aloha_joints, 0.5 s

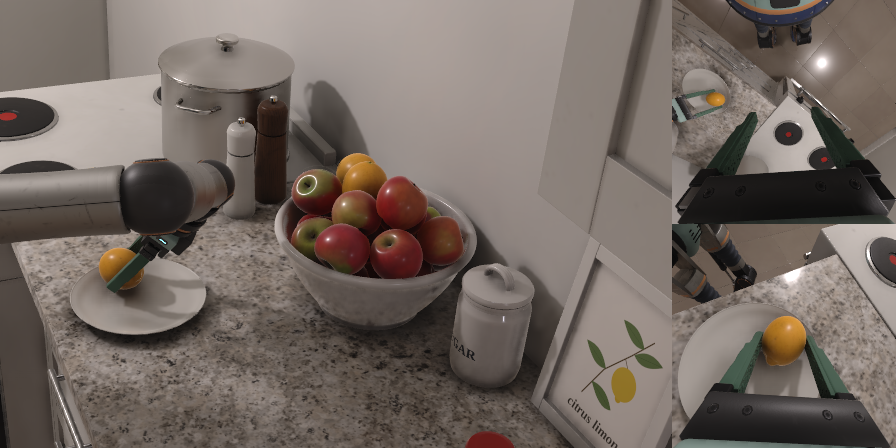R joints -53 108 29 95 -37 62 -108, 394 -318 39, -1 62 -79, 98 18 12, 60. L joints 145 4 -105 74 -35 97 -113, 347 -21 353, 0 0 -100, 0 100 0, 80. Torso joints 374. Camera -765 -993 920, 82 25 -51, 33 -94 7
[2.527, 0.065, -1.835, 1.295, -0.612, 1.696, -1.980, 1.00, -0.928, 1.893, 0.514, 1.657, -0.650, 1.076, -1.881, 0.75, 0.374]

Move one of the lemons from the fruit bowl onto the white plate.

[2.527, 0.065, -1.835, 1.294, -0.612, 1.696, -1.980, 1.00, -0.923, 1.891, 0.513, 1.654, -0.652, 1.081, -1.881, 0.93, 0.374]
